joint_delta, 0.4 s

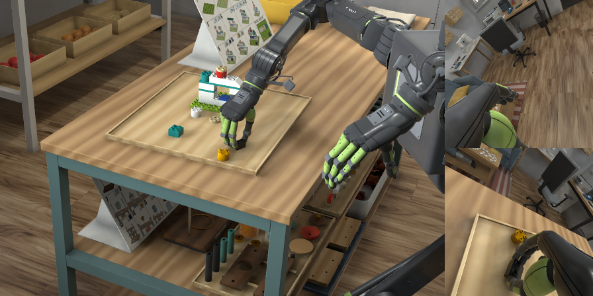R joints 107 73 -125 121 -110 36 -157, 428 -261 29, 0 0 -100, 84 54 0, 26, tips 15 26 124, 23 67 125, 7 67 125, -10 40 63, -21 39 57. L joints 15 100 22 124 97 -85 38, 357 355 293, 0 0 -100, -100 0 0, 96, tips 15 12 123, 21 -106 124, 4 -106 125, -13 -107 122, -28 -104 102. Torso joints 321. Base. Camera 817 1325 912, -19 -85 -49, -98 19 4

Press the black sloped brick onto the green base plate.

R527510516510537534482485t503530489i498485496m499485494r500500496l500501496 B500500500
